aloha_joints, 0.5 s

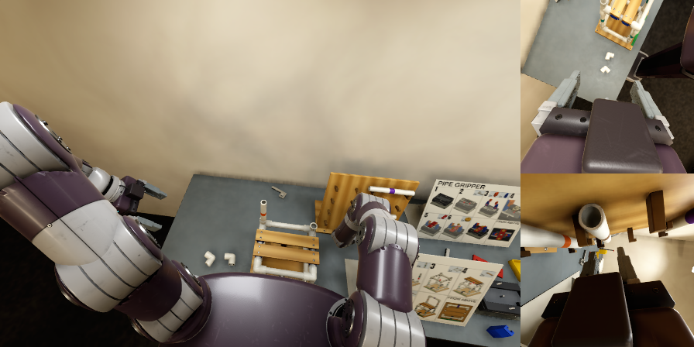R joints 13 83 31 65 50 -82 -105, 481 -456 162, 46 -88 -14, 28 0 96, 36. L joints 55 11 15 116 -153 -61 32, 279 343 441, 13 -49 -86, -97 -26 0, 94. Torso joints 879. Base. Camera 18 10 989, 62 8 -78, 13 -99 0
[0.956, 0.189, 0.264, 2.028, -2.676, -1.073, 0.567, 1.00, 0.224, 1.452, 0.547, 1.132, 0.866, -1.426, -1.830, 0.39, 0.879, 0.000, 0.000, 0.000]

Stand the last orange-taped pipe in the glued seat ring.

[0.956, 0.190, 0.264, 2.027, -2.676, -1.073, 0.567, 1.00, 0.217, 1.732, 0.454, 0.900, 0.872, -1.390, -1.865, 0.39, 0.880, 0.000, 0.000, 0.000]
